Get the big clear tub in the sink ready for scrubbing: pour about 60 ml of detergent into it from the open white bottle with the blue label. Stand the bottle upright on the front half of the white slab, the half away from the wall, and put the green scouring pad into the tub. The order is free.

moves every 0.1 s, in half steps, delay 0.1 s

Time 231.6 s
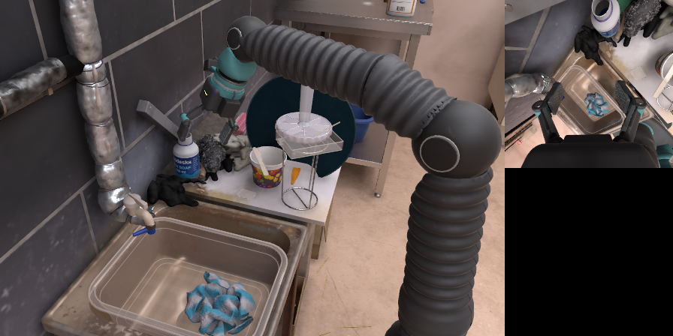C534 R475609442460591511582530549085e567566368

R489518544528476502500
R489518544530476502500
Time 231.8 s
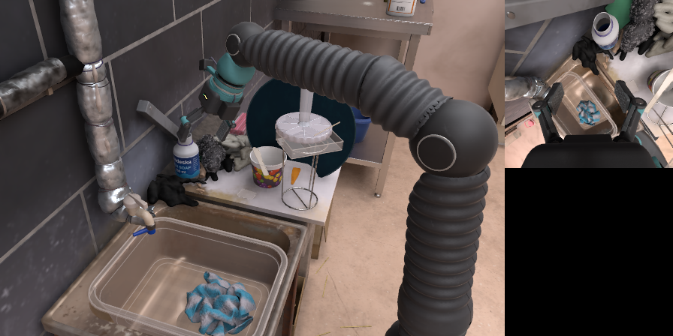C534 R474611446458589516576525559085e566566369

R488518545530478502500
R486518544529478503500
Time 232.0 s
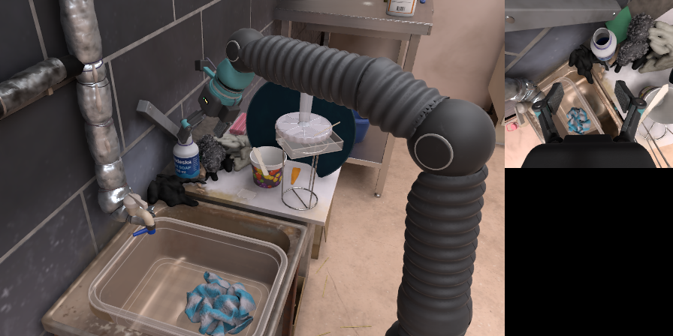C534 R473613451456587522571518568085e566566369

R487518542528476502500
R489518544528478502500
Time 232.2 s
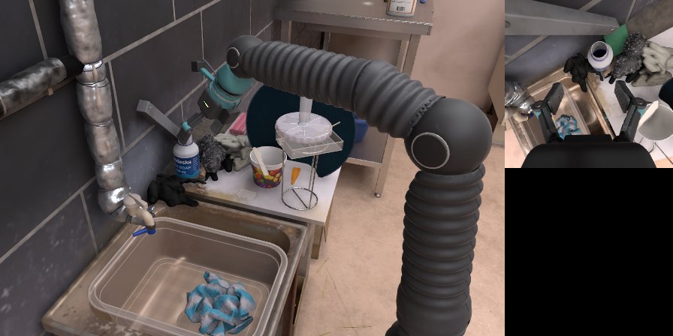C534 R471615456453584527564512576085e565567370

R491516538525480503500
R492512529520484502500
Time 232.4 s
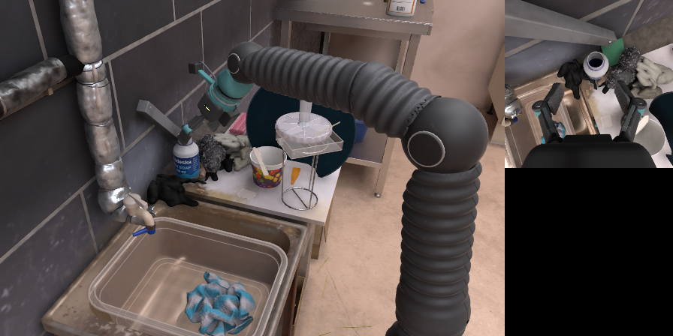C534 R470617460450581531558505582085e564567371

R495506518513490502500
hold
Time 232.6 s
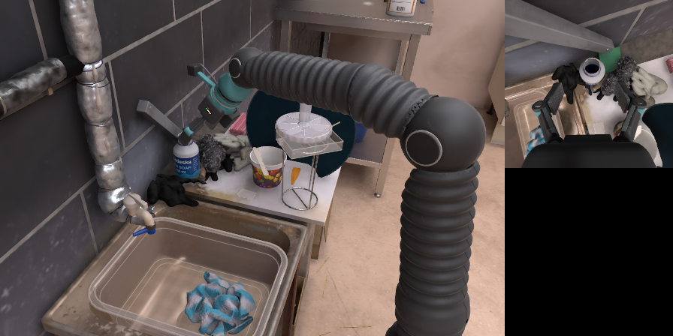C534 R469618462448579533554501584085e564567372

hold
R500502500
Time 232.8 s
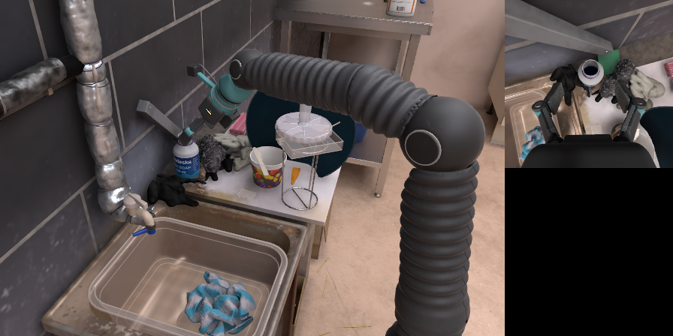C534 R469618463448579533554500584085e564567372

R496512502
R493526507
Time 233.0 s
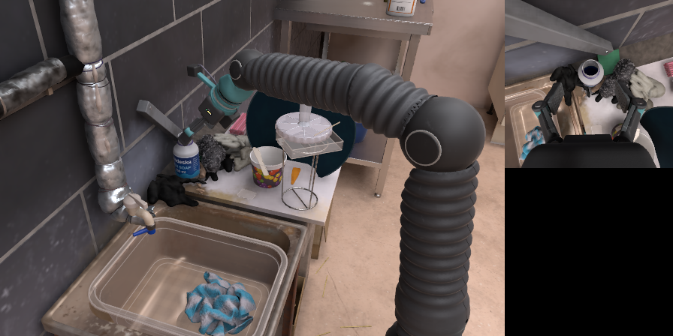C534 R469619463448579533554500584085e564567372

R485542514
R482554519
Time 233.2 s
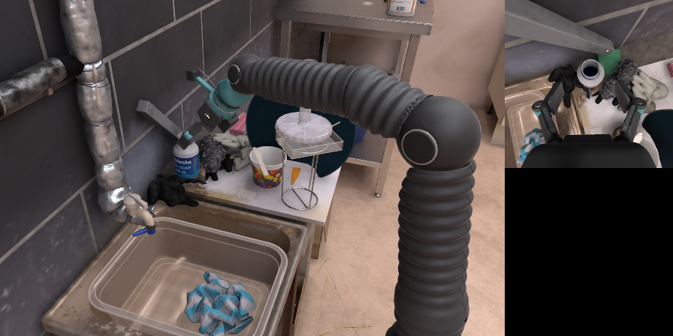C534 R468623464448579533554500584085e562567374

R479558520
R479552517
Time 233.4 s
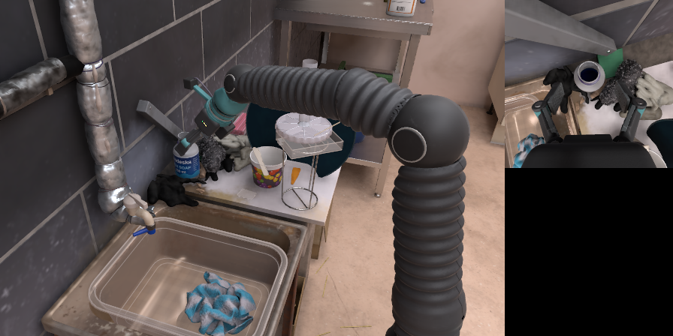C534 R465629466448579533554500584085e560568377

R477546516
R478536514
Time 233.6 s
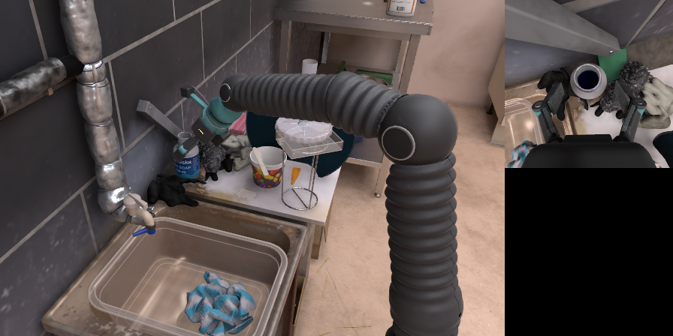C534 R463635468448579533554500584085e557569379

R481528513
R486522510
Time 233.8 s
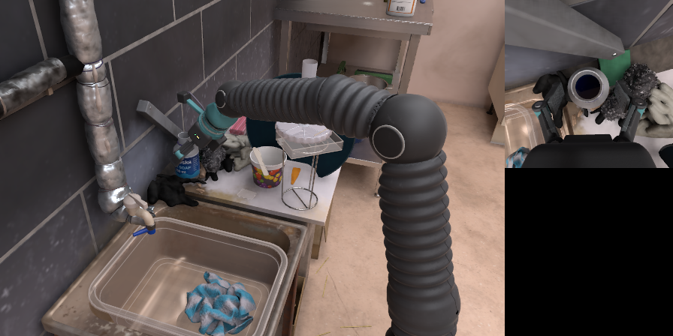C534 R461638470448579533554500584085e555570381

R492512504
hold
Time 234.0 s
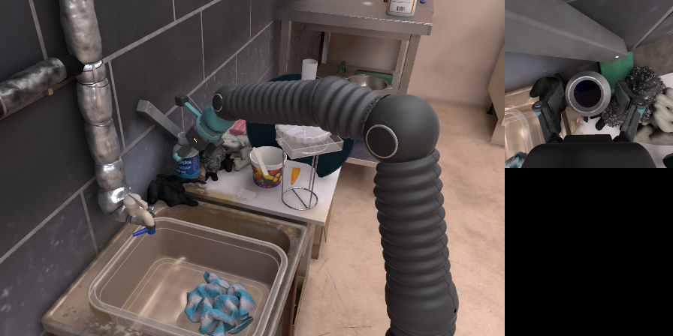C534 R460639470448579533554500584085e554571382

R500500500
R502500501500500500460
R502500501500500500460
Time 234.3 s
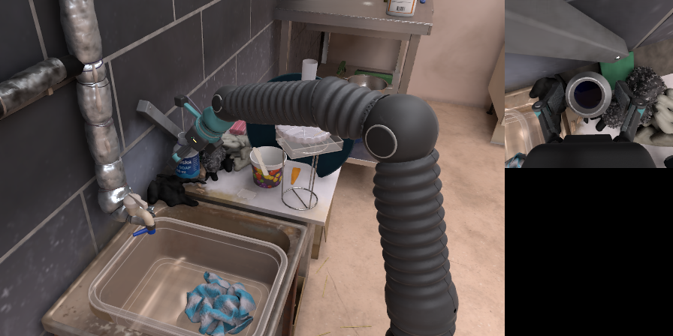C534 R460639470448579533554500584085e554571382

R500500500500500500460
hold
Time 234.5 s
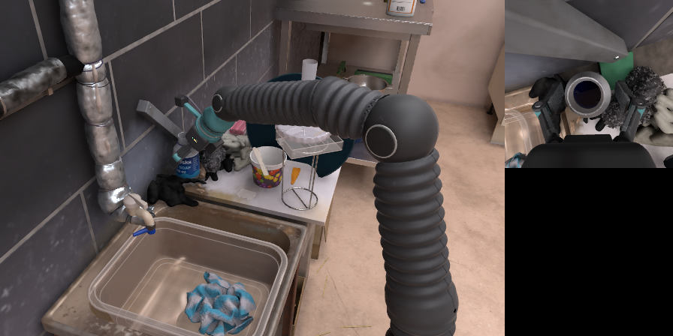C534 R460639470448579533554500584083e554571382

R500500500500500500460
R500500500500500500460
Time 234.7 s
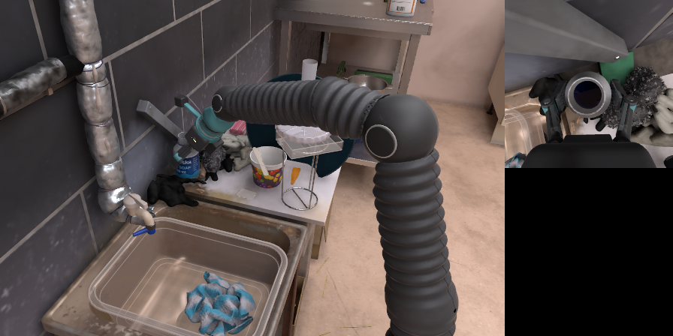C534 R460639470448579533554500584059e554571382

R500500500500500500490
R500500500500500500490
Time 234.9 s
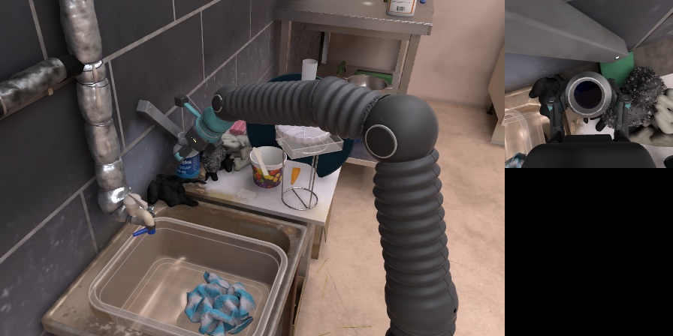C534 R460639470448579533554500584059e554571382

R500500500500500500490
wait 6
R500496500
R500482500e500482500
R500464500e500464500
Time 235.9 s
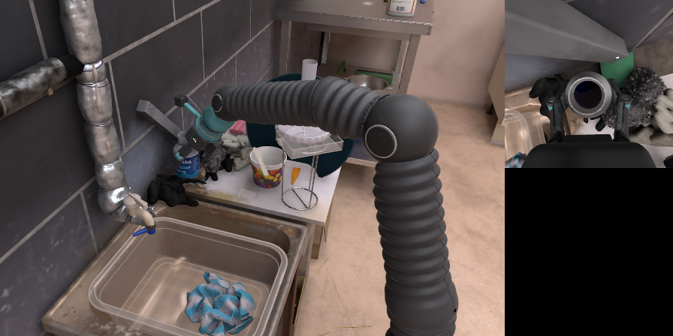C534 R460638470448579533554500584059e554570382

R500458500e500456500
R500466500e500464500
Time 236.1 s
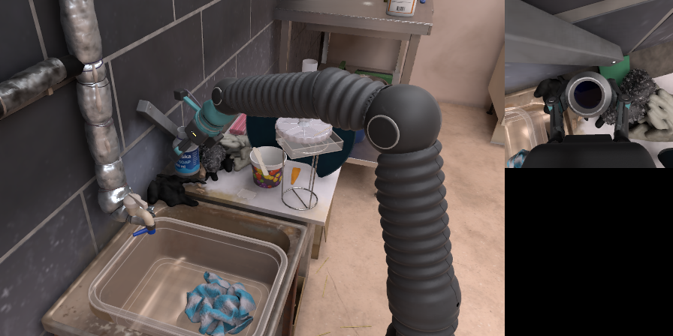C534 R460633470448579533554500584059e554565382

R500480500e500480500
hold
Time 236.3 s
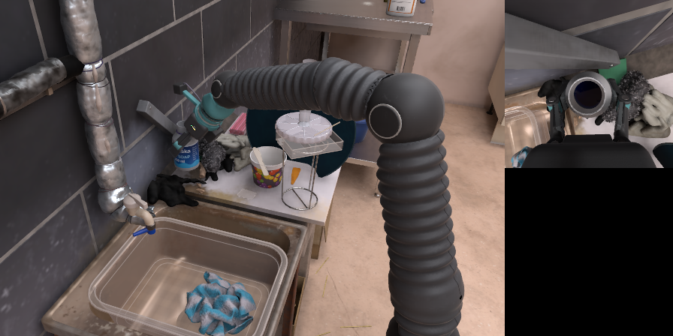C534 R460631470448579533554500584059e554562382

hold
hold
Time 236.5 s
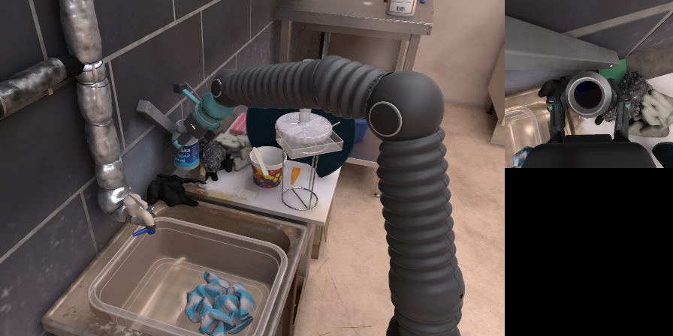C534 R460631470448579533554500584059e554562382

hold
hold
R507494486501502498500
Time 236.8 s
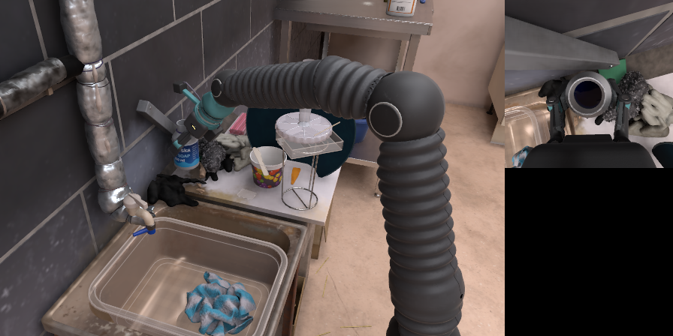C534 R460631470448579533554500584059e554562382

R516488470504502498500
R527476448505502496500
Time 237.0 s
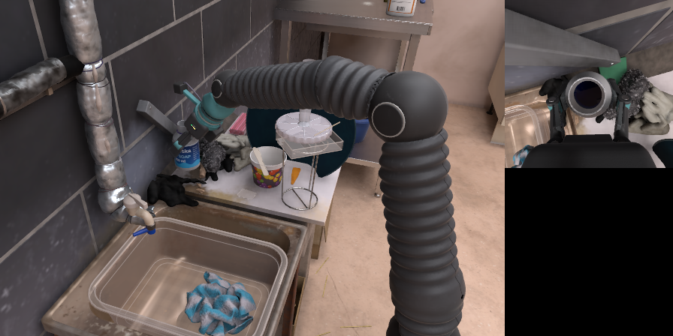C534 R461630467449579535555499584059e556561379

R535470429506504495500
R541464414509506494500
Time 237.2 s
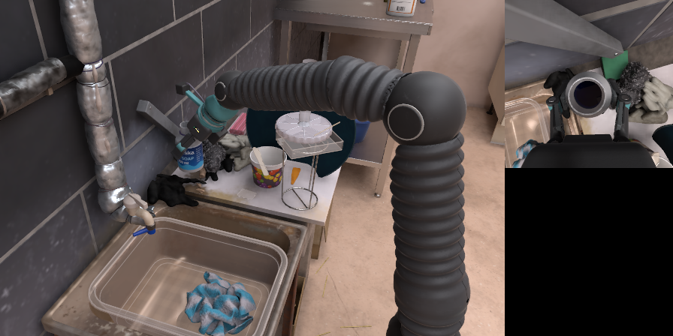C534 R465627460451579537556496583059e561559373

R543464410507506493500
R543464410508506491500
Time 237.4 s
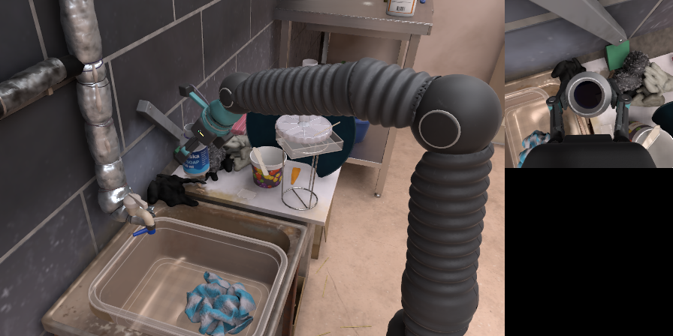C534 R470623450453578541557492581059e568557365

R542470412510506490500
R537486411514506488500
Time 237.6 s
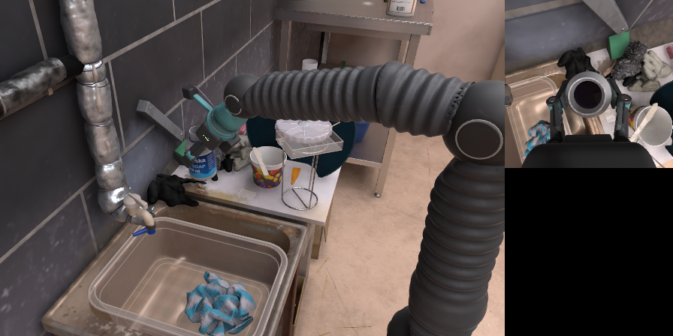C534 R474620441457578545559486580059e576557358

R533502411519506484500
R526518411522506479500
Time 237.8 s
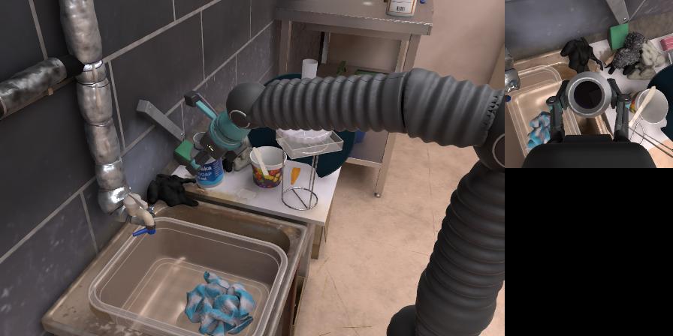C534 R478620431462577552560478577059e582557354

R522528413523508477500
R521534414526508477500
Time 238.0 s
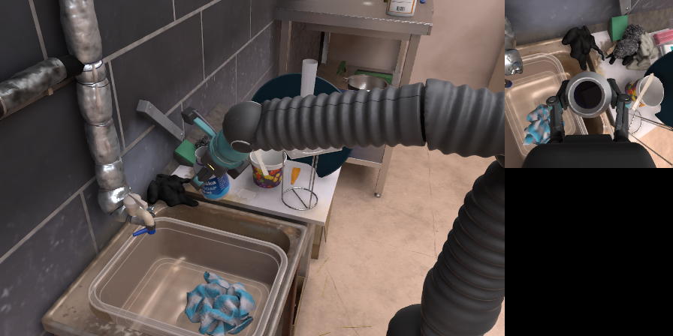C534 R480623422470575559560466573059e586557354

R521532414527508475500
R518530418527508475500
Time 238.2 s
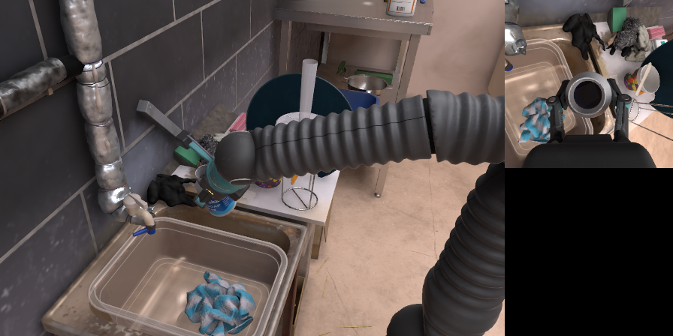C534 R483626412478570568558453567059e586557356

R513528426527508475500
R500524441527506475500
